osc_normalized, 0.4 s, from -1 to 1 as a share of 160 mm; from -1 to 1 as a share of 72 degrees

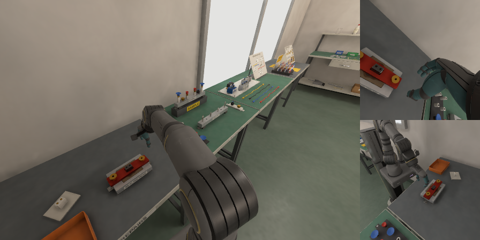R 484 -10 185, -1 0 -100, 100 4 -1, 49, tips 13 9 105, 18 70 106, 3 70 105. Base. Camera 13 111 625, 69 -44 -58, -54 -84 0

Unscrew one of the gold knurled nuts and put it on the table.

[0.072, 0.087, -0.232, -0.003, -0.003, 0.005, -0.22, 0.000, 0.000, 0.000, 0.000, 0.000, 0.000, 0.000, 0.000, 0.000, 0.000, 0.000, 0.000]
